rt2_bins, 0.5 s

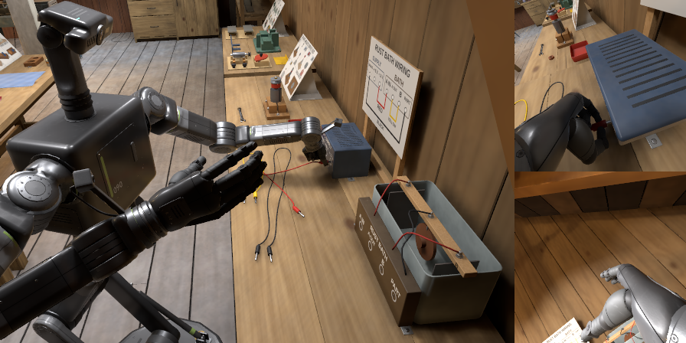R 400 -179 524, 25 96 9, 86 -26 43, 96, tips 15 -12 123, 21 106 124, 4 106 125, -13 107 122, -28 104 102. L 496 600 44, 39 0 -92, 39 -90 17, 2, tips 17 -34 106, 19 -56 108, 7 -46 62, -10 -43 56, -22 -42 51. Base. Camera 596 -674 840, -23 80 -55, 97 26 -3

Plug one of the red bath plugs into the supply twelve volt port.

0 128 128 128 128 128 128 0 128 128 128 128 128 128 128 128 128 128 128 128 128 128 128 135 131 128 128 128 128 255 128 128 128 128 128 128 128 128 128 128 128 128 128 128 128 128 128 128
